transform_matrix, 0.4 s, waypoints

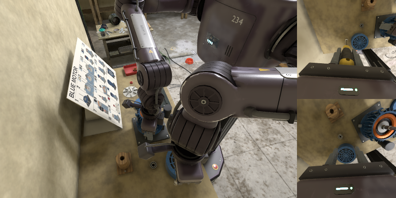R 440 52 269, 0 0 -100, -62 -79 0, 52. L 452 248 384, -2 -1 -100, -42 -91 1, 32. Base. Camera 578 337 821, -28 -60 -75, -89 45 -3
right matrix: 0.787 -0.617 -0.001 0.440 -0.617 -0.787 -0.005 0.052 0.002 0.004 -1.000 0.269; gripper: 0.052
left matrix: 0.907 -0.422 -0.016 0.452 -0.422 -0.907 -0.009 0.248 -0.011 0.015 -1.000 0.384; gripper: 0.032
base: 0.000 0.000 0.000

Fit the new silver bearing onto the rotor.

right matrix: 0.788 -0.616 0.003 0.435 -0.616 -0.788 -0.005 0.053 0.006 0.002 -1.000 0.271
left matrix: 0.907 -0.422 -0.013 0.448 -0.422 -0.907 -0.009 0.248 -0.007 0.014 -1.000 0.386; gripper: 0.000
base: 0.033 0.010 0.092
